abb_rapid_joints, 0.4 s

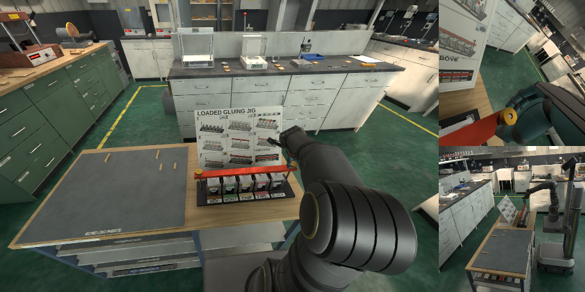R joints 16 0 -3 116 -37 42 65, 430 -190 143, -1 1 -100, 49 -87 -1, 29, tips 13 18 105, 18 60 105, 3 60 105. Torso joints 374. Base. Camera 23 150 633, 74 -8 -67, -10 -99 0
MoveAbsJ [15.5,-0.3,-3.2,116.1,-37.0,41.9,65.2], vmax, fine, tool0;
g_MoveTo 29.3;
Set_thumb [12.8,18.2,104.5];
Set_index [18.0,60.0,105.3];
Set_middle [3.4,60.2,105.0];
Set_torso [373.5];
Set_base [0.0,0.0,0.0];

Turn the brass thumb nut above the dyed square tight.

MoveAbsJ [14.5,-2.9,-17.4,118.8,14.2,28.6,-22.6], vmax, fine, tool0;
Set_thumb [12.9,18.0,104.5];
Set_index [17.9,59.3,105.3];
Set_middle [3.4,59.7,104.9];
